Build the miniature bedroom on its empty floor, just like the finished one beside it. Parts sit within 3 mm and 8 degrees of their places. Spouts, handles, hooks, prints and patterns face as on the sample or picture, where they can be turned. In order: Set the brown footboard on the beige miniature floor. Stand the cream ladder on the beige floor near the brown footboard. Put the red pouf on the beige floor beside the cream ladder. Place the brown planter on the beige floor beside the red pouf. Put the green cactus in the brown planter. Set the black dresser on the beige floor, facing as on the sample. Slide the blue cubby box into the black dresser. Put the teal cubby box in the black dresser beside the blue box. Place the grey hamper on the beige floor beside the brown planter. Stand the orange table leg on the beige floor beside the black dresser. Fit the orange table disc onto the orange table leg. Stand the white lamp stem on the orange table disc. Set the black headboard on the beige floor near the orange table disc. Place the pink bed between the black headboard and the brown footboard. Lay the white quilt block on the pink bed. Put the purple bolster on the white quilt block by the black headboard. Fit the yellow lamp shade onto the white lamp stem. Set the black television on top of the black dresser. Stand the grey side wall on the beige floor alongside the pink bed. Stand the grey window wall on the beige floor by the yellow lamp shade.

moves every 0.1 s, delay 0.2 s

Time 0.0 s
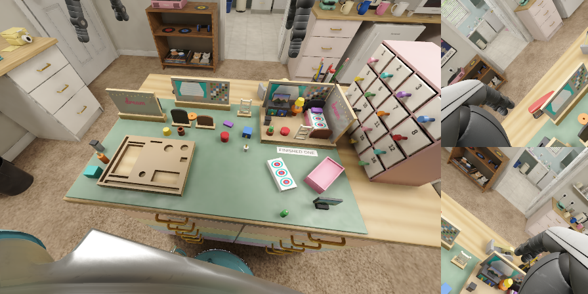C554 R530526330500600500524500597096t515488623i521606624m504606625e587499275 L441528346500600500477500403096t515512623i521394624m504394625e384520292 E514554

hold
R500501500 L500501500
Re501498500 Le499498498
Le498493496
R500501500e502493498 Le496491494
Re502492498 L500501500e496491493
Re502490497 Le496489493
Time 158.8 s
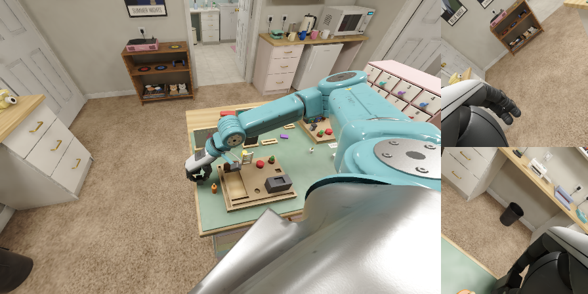C547 R481619326500600500401500486006t515533624i516562625m507544569e572549340 L384583245500600501538500408059t515491625i524416625m507416625e392536149 E458547

R524480503500499500500m500500497
R535483505
R544487507500498500500m500500497
R549491508
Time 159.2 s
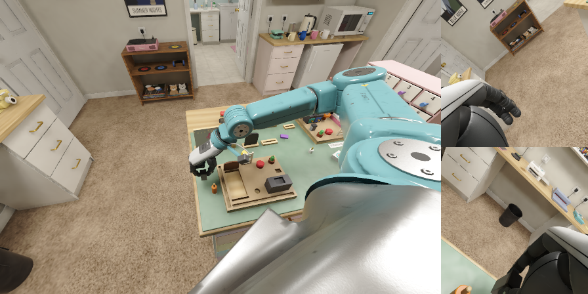C547 R488612327500600500401500486006t515533624i516562625m507544567e583544335 L384583245501600501538500408059t515491625i524416625m507416625e392536149 E458547

R552494508500498500500m500500497
R553497507
R553499508500498499500e533492461
R553501508499498499500e529495460
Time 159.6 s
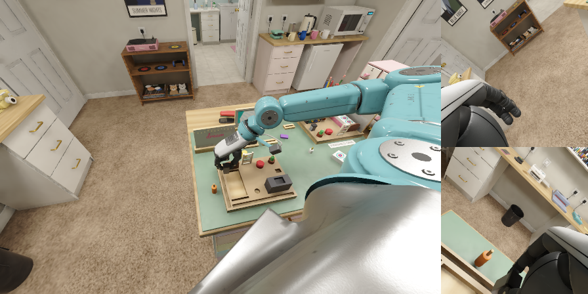C547 R509608330499600500401499483006t515533624i515562625m507544563e602538320 L384583245501600501538500408059t515491625i524416625m507416625e392536149 E458547

R552502508499498500500e524495462
R552503508500498499500e518496466
R548503508500498499500e515498469
R543505507500498499500
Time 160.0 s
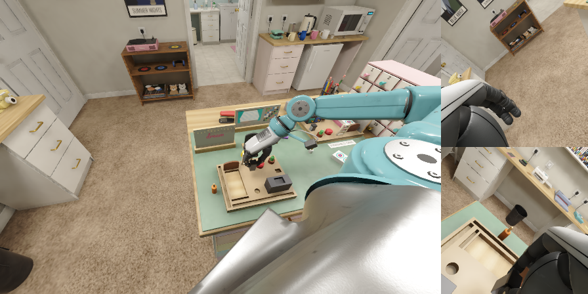C547 R535609334499600499402499481006t515533624i515562625m507544563e612537304 L384584245500600501538500408059t515491625i524416625m507416625e392536149 E458547

R535507506
R527509504500499500500
R517511502500499500500
R508511502
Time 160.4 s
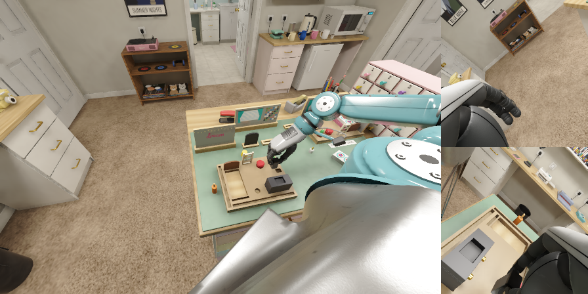C547 R550611337499600499402499479006t515533624i515562625m507544563e616536295 L384583245500600501538500408059t515491625i524416625m507416625e392536149 E458547

R502507501
R500502500500500499500
hold
R500500500
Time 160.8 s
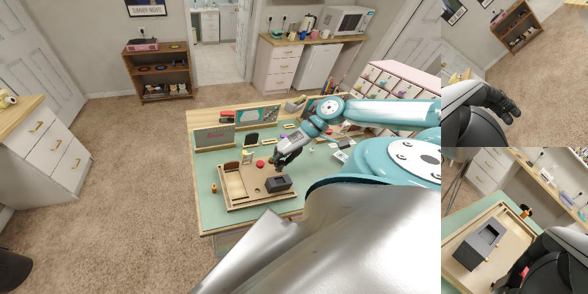C547 R553614337499600499402499479006t515533624i515562625m507544563e616537295 L384583245500600501538500408059t515491625i524416625m507416625e392536149 E458547

hold
R501501500500500501500
R501502500
R501503500500499501500
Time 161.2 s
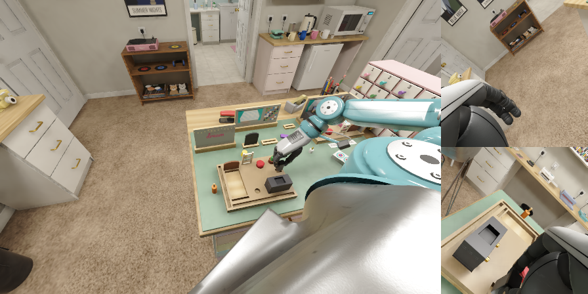C547 R553614337500600499402499478006t515533624i515562625m507544563e616537296 L385583245500600501538500408059t515491625i524416625m507416625e392536149 E458547

R500503500
R500502500
R500502500
R500503500
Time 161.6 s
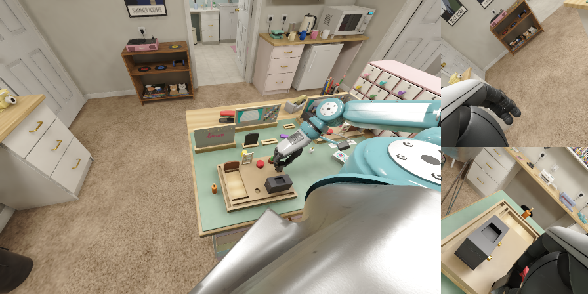C547 R553615337499600499403499478006t515533624i515562625m507544563e616537296 L385583245500600501538500408059t515491625i524416625m507416625e392536149 E458547

R500503500
R500503500
R500503500
R500502500
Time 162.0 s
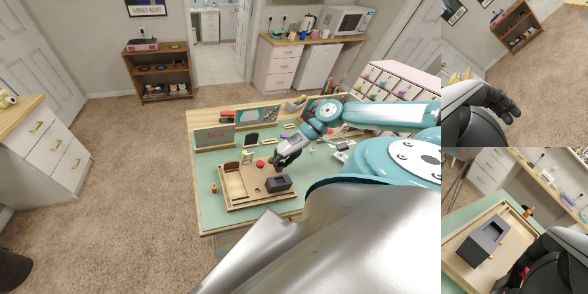C547 R553617337499600499403499478006t515533624i515562625m507544563e615537296 L385583245500600501538500408059t515491625i524416625m507416625e392536149 E458547

hold
hold
R500502500
R500504500
R500504500
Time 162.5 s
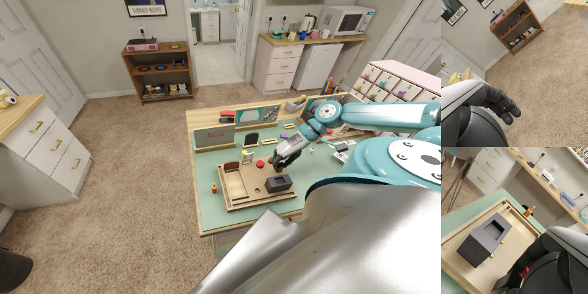C547 R553617337499600499403499478006t515533624i515562625m507544563e615538297 L384583245500600501538500408059t515491625i524416625m507416625e392536149 E458547

R500504500
R500503500
R500502500
hold
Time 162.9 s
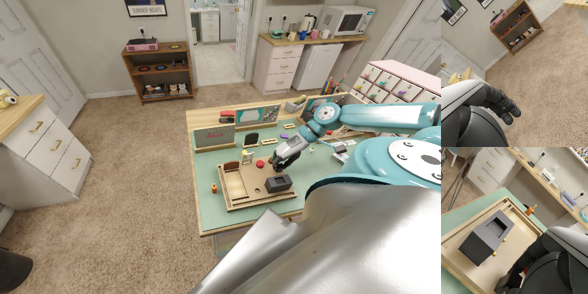C547 R553619337499600499403499478006t515533624i515562625m507544563e615538297 L384583245500600501538500408059t515491625i524416625m507416625e392536149 E458547

hold
Rt501509498i501491498
Rt500503499i500497499
Rt500499500i500501500
Rt500499500i500501500
Rt500498500i500502500
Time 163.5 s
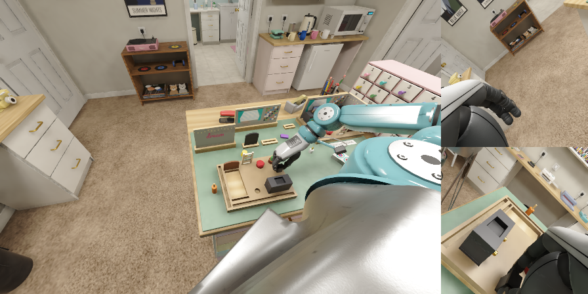C547 R553619337499600499403499478008t515531624i515564625m507544563e615538297 L384583245500600501538500408059t515491625i524416625m507416625e392536149 E458547

Rt500498500i500502500
Rt500494500i500505500m500500502
Rt500494500m500499506
Rm500498507
Rt500497500m500499507
R500499500i500501500m499500506
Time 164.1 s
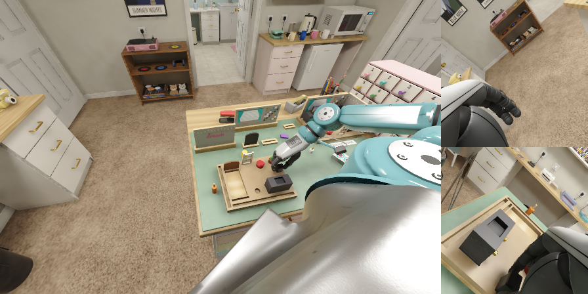C547 R553619337499600499403499478016t515526624i515569625m507544566e615538297 L384583245500600501538500408059t515491625i524416625m507416625e392536149 E458547

R500494500m500500502
R500488499m500500502
R500482499m500501502
R500479500
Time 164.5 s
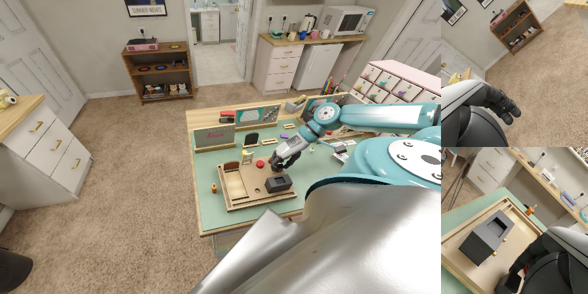C547 R553617337499600499403499478018t515524624i515570625m506543572e615537296 L384583245500600501538500408059t515491625i524416625m507416625e392536149 E458547

R500486500
R500495500
hold
hold
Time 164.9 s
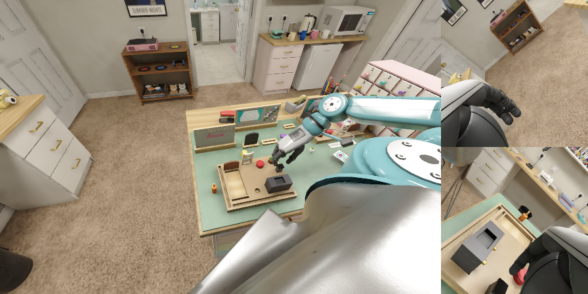C547 R553611337499600499403499478018t515524624i515570625m506544574e616536294 L384583245500600501538500408059t515491625i524416625m507416625e392536149 E458547

R500491500t500493500i500507500
R499481501500501500500t500487500i500512500
R497472501t500487500i500513500
R494466500500502500500e502499493
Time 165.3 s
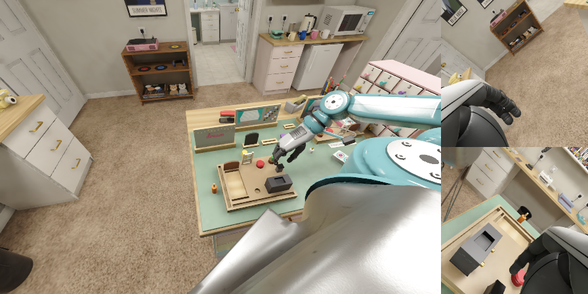C547 R552605337499600499402499478030t515516624i515579625m506544574e616535293 L384583245500600501538500408059t515491625i524416625m507416625e392536149 E458547

R488460501500504500500
R481457503500507500500
R470460505500510500500
R460466507500514500500
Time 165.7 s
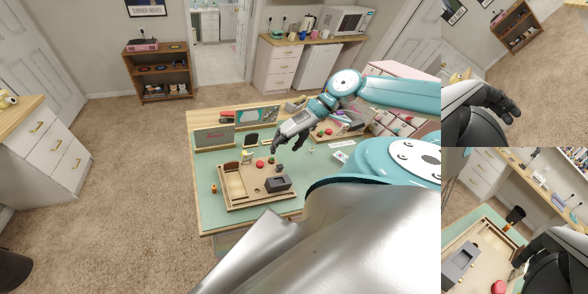C547 R546588338499600500401499486039t515510624i515584625m506544574e617534292 L384583245500600501538500408059t515491625i524416625m507416625e392536149 E458547

R453476508500517500500
R450486508500518500500
R447494508500519500500
R447498508500519501500
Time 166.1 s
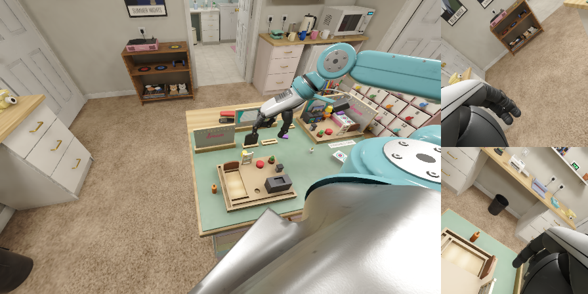C547 R526579341500600500401500510039t515510624i515584625m506544574e612532303 L384583245500600500538500408059t515491625i524416625m507416625e392536149 E458547

R449501508500518501500
R452503507500517501500
R459504507500515501500
R467505506500512500500
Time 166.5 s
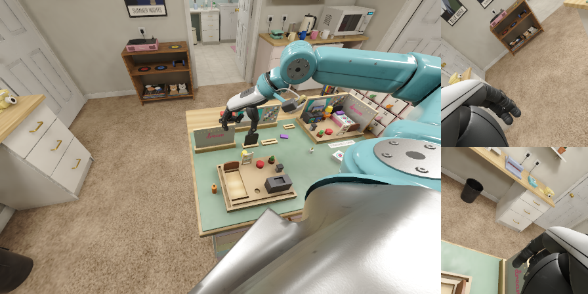C547 R507580344500600500405500533039t515510624i515584625m506544574e600535321 L384583245500600500538500408059t515491625i524416625m507416625e392536149 E458547

R477507504500509500500
R485508502501506500500
R493506501
hold
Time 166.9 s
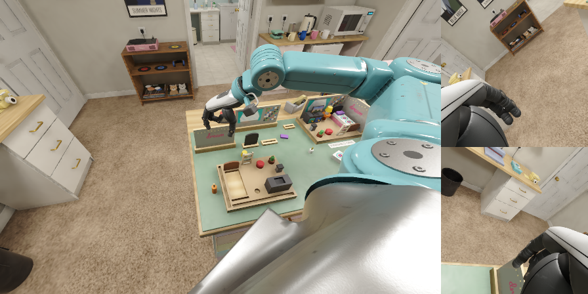C547 R496582346500600500411500546039t515510624i515584625m506544574e590540331 L384583245500600500538500408059t515491625i524416625m507416625e392536149 E458547

hold
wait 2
B499499500
B496494500
B491484500
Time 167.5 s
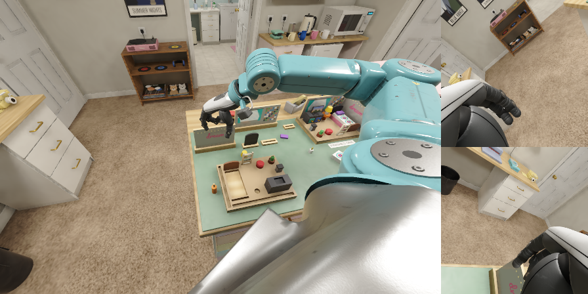C547 R496583346500600501411500546039t515510624i515584625m506544574e590540331 L384583245501600501538500408059t515491625i524416625m507416625e392536149 E458547

B485472499
B479462499
B474454499
B471450499
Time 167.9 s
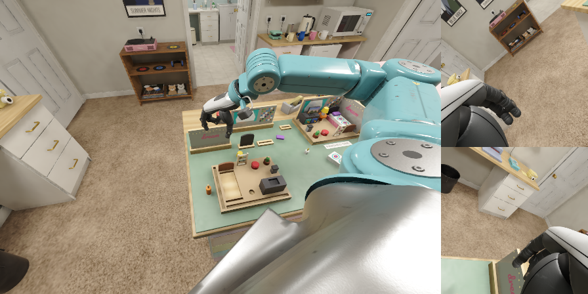C547 R496583346500600501411500546039t515510624i515584625m506544574e590540331 L384584245501600501538500408059t515491625i524416625m507416625e392536149 E458547

B470448499
B471448499
B473450500
B475456500
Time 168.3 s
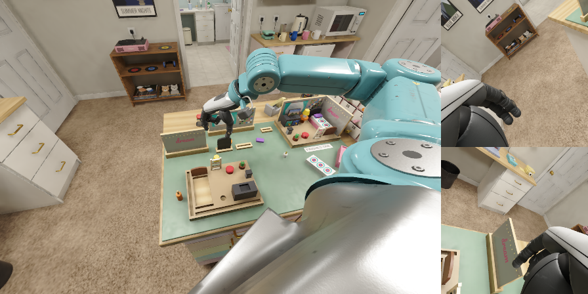C547 R495583346500600501411500546039t515510624i515584625m506544574e593540332 L384583245500600501538500408059t515491625i524416625m507416625e395536150 E458547

B479464499
B485473499
B492484500
hold
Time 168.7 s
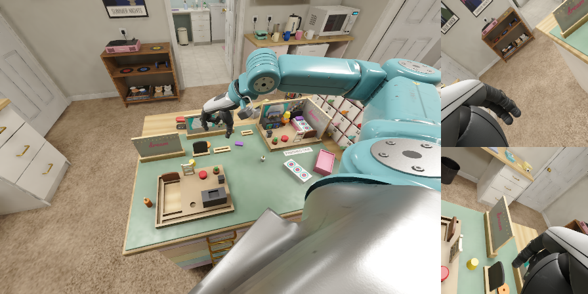C547 R495583346500600501411500546039t515510624i515584625m506544574e591540331 L384583245500600501538500408059t515491625i524416625m507416625e392536149 E458547

hold
hold
hold
hold
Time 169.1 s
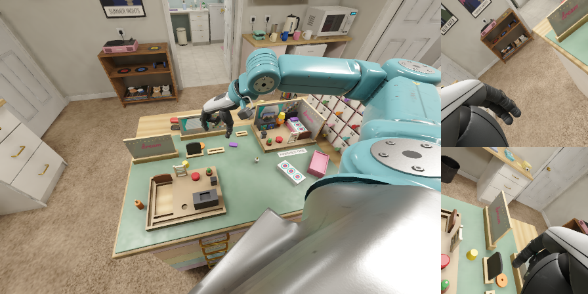C547 R496583346500600501411500546039t515510624i515584625m506544574e590540331 L385584245501600501538500408059t515491625i524416625m507416625e392536149 E458547

hold
hold
hold
Rt500496501i501504501m500500507
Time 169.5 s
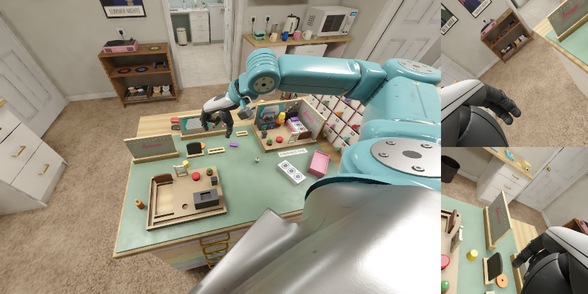C547 R496583346500600501411500546039t515510624i515584625m506544574e590540331 L384583245500600501538500408059t515491625i524416625m507416625e392536149 E458547

Rt500489501i504511501m499507526
Rt500483500i505518500m499533546
Rt501483498i506516498m500556542
Rt501488498i503510498m501551524
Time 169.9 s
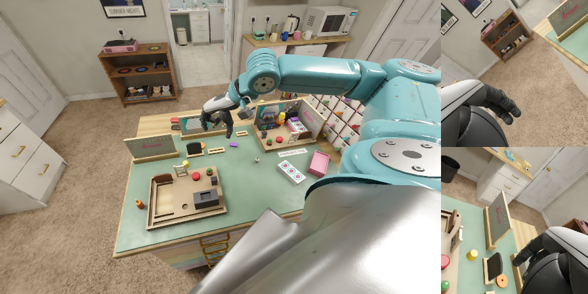C547 R496583346500600501411500546058t515500625i519596626m505550601e590540331 L384583245500600501538500408059t515491625i524416625m507416625e392536149 E458547

Ri503503499m501534506
Rm501515500
hold
Ri501501500
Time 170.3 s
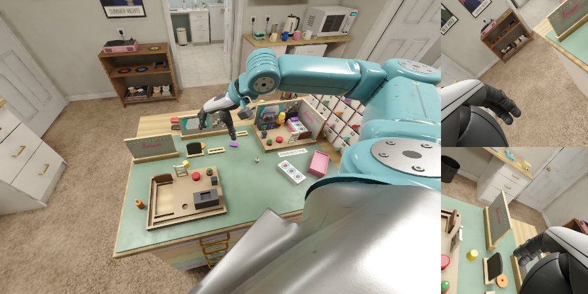C547 R496583346500600501411500546096t515488623i522605625m506602626e590540331 L384583245500600501538500408059t515491625i524416625m507416625e392536149 E458547

R499499499500499500500t500504501i501493501m500496500
R495495497500497500500t500509501i500487501m500490500
R491492494500494500500t500512501i500488501m500488500
R487492492500490500500t500514501i500493499m500488500
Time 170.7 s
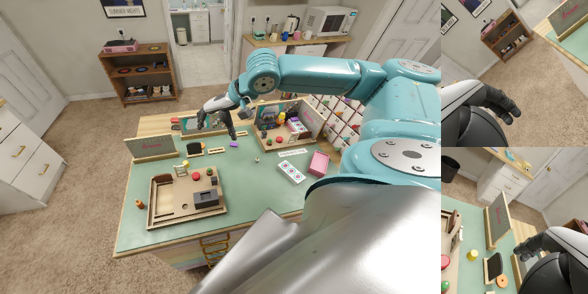C547 R495583345500600501411500545096t516490624i524601626m507603625e589540331 L384583245500600501538500408059t515491625i524416625m507416625e392536149 E458547

R484493490500487500500t499513500i500493499m500488500
R480495487500485500500t499512500i500490500m500488500
R478497485500484500500t500511500i500489500m500488500
R476498484500482500500t500511500i500489500m500488500
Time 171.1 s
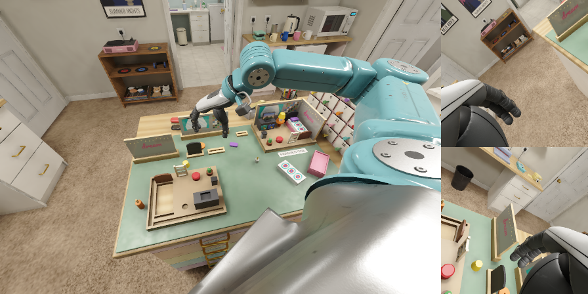C547 R488579341500600501404500527064t515507624i523587626m507586625e583541335 L384583245500600501538500408059t515491625i524416625m507416625e392536149 E458547

R475498484500482500500t500510500i500489500m500488500
R475498484500482500500t500509500i500488500m500490500
R476498484500482500500t500508500i500494500m500495500
R476499484499481500500t500503500i500495500m500497500
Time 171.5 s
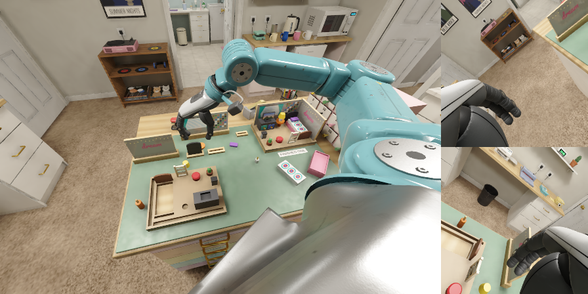C547 R478578334500600501400500501038t515519625i524573626m507572625e572544341 L384583245500600500538500408059t515491625i524416625m507416625e392536149 E458547

R475499484499481500500t500504500
R475500484500482501500t500502499i500497499m500497499e469502507
R476501483500482501500t500501500i500499500m500499500
R476501483500482500500t500501500
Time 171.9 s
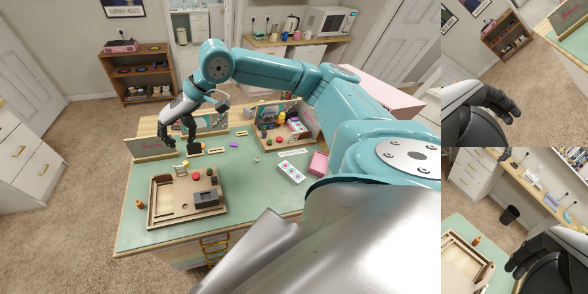C547 R467578327500600500404500473029t515524624i523568626m507569625e559547344 L384583245500600500538500408059t515491625i524416625m507416625e392536149 E458547

R475502484500482500500
R475503484500482500500
R476505484500481500500
R476507484500481500500
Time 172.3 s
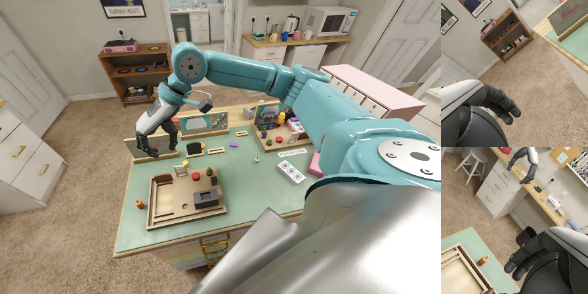C547 R458579320500600500413500451028t515525624i524568626m507568625e544549346 L384584245500600500538500408059t515491625i524416625m507416625e392536149 E458547

R476509484500482500500
R475512484500482500500
R475517484500482500500
R475524483500482500500
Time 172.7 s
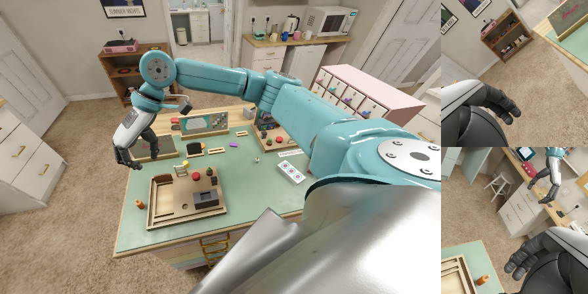C547 R446583313500600500432500427028t515525624i524568626m507568625e528552344 L384584245500600500538500408059t515491625i524416625m507416625e392536149 E458547

R477530485500483500500
R481537488500486501500e475514487
R486539491500490501500
R492536494501494500500
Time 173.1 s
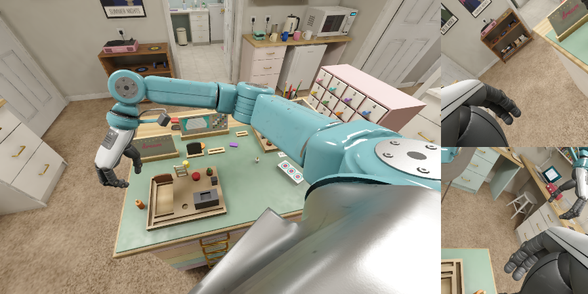C547 R437593307501600499450500413028t515525624i524568626m507568625e514557338 L384584245500600500538500408059t515491625i524416625m507416625e392536149 E458547

R496530497501497500500
R499523499
R500515500500499501500
R500508500
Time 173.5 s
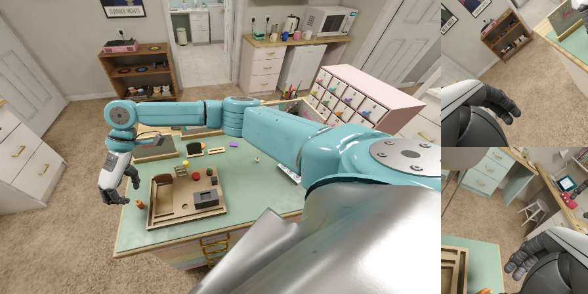C547 R434609304500600500458500409028t515525624i524568626m507568625e511563334 L384584245500600501538500408059t515491625i524416625m507416625e392536149 E458547

hold
hold
hold
hold
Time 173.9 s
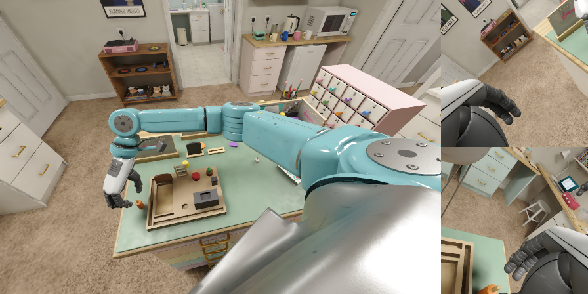C547 R434611304500600500458500409028t515525624i524568626m507568625e511564334 L384584245500600501538500408059t515491625i524416625m507416625e392536149 E458547

hold
R499500500
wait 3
R501505499
R502511498
R502516499500500499500
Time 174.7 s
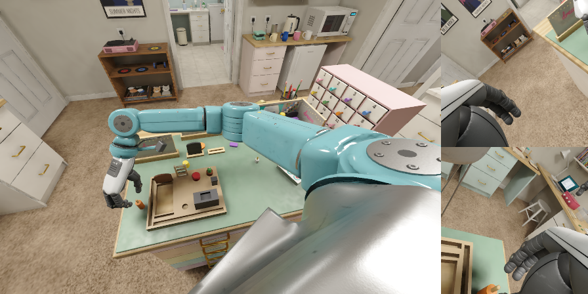C547 R434611304500600500458500409028t515525624i524568626m507568625e511565334 L384584245500600501538500408059t515491625i524416625m507416625e392536149 E458547

R500518500
R499517500
R500515500
R501511500
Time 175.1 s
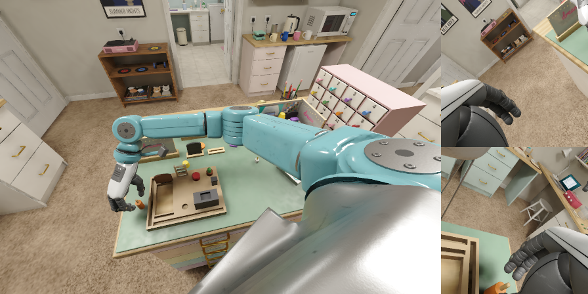C547 R434619304501600500458500409028t515525624i524568626m507568625e511568332 L384584245500600501538500408059t515491625i524416625m507416625e392536149 E458547

R500508500
hold
R500501500
R500500500
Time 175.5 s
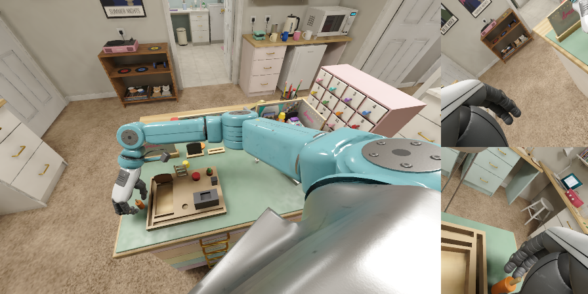C547 R434622304501600500458500409028t515525624i524568626m507568625e511570331 L384584245500600501538500408059t515491625i524416625m507416625e392536149 E458547

hold
Rt500503500i500496500m500497500
Rt500505500i500494500m500495500
Rt500505500i500493500m500495500
Rt500505500i500493500m500495500
Rt500504500i500493500m500495500
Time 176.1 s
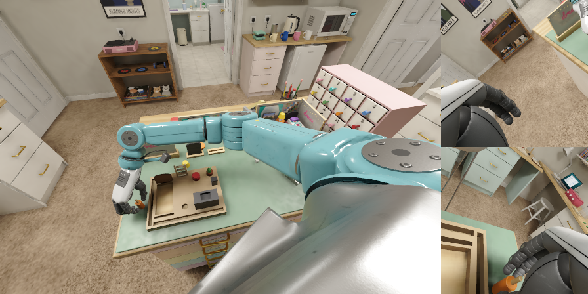C547 R434622304501600500458500409019t515529624i524563626m507564625e511570331 L384584245500600501538500408059t515491625i524416625m507416625e392536149 E458547

Rt500504500i500493500m500495500
Rt500500499i500498499m500495500
Rm500494500
Rt501506499i499495499m500499499
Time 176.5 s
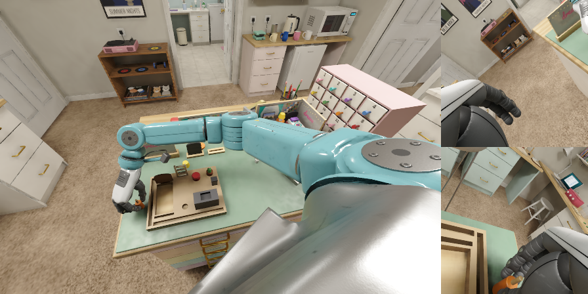C547 R434622304501600500458500409012t515531625i524557626m507559626e511570331 L384584245500600501538500408059t515491625i524416625m507416625e392536149 E458547

Rt501511498i499494499m500499498
R500499500
R500495500i499494498m499497499
R501489500m499496499e501493505
